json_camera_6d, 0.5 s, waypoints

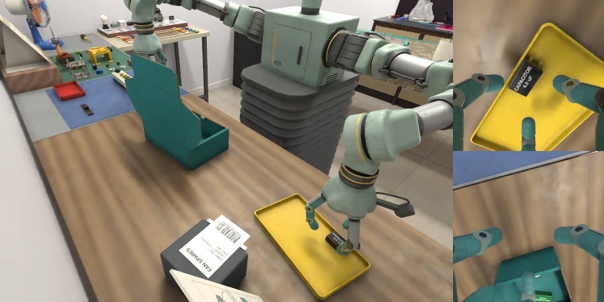R -264 -261 948, -1 80 60, 100 5 -5, 65, tips 0 -40 143, 35 20 143, -35 21 143. L 227 170 560, -1 81 58, 2 58 -81, 64, tips 0 40 146, 35 -20 146, -34 -20 147. Base. Camera 512, 1 -80 -60
{"right": {"position": [-0.264, -0.261, 0.948], "rotation": [0.074, -0.594, 0.801, 0.997, 0.054, -0.052], "gripper": 0.065, "thumb": [0.000, -0.040, 0.143], "index": [0.035, 0.020, 0.143], "middle": [-0.035, 0.021, 0.143]}, "left": {"position": [0.227, 0.170, 0.560], "rotation": [1.000, -0.002, 0.024, 0.020, 0.584, -0.811], "gripper": 0.064, "thumb": [0.000, 0.040, 0.146], "index": [0.035, -0.020, 0.146], "middle": [-0.034, -0.020, 0.147]}, "base": [0.000, 0.000, 0.000]}

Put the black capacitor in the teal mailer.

{"right": {"position": [-0.264, -0.261, 0.948], "rotation": [0.074, -0.594, 0.801, 0.997, 0.054, -0.052], "gripper": 0.065, "thumb": [0.000, -0.040, 0.142], "index": [0.035, 0.020, 0.143], "middle": [-0.035, 0.021, 0.143]}, "left": {"position": [0.226, 0.174, 0.553], "rotation": [0.807, -0.336, 0.486, 0.591, 0.456, -0.666], "gripper": 0.064, "thumb": [0.000, 0.040, 0.146], "index": [0.036, -0.020, 0.146], "middle": [-0.034, -0.020, 0.147]}, "base": [0.000, 0.000, 0.000]}
